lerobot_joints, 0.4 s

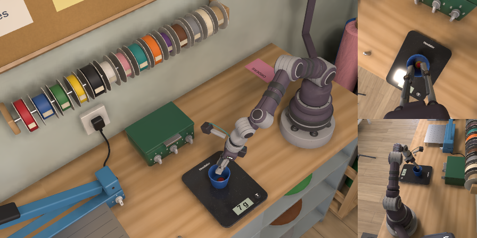R joints -45 48 19 76 40 39 -152, 264 244 105, 33 -1 -94, -5 -100 0, 16. Camera 211 833 990, 17 -64 -75, -98 -15 -9
{"j1.pos": -44.9, "j2.pos": 47.9, "j3.pos": 18.7, "j4.pos": 75.8, "j5.pos": 40.3, "j6.pos": 39.3, "j7.pos": -152.0, "grip.pos": 18}

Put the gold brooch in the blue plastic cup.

{"j1.pos": -49.5, "j2.pos": 37.2, "j3.pos": 23.3, "j4.pos": 94.7, "j5.pos": 51.9, "j6.pos": 23.7, "j7.pos": -143.8, "grip.pos": 70}
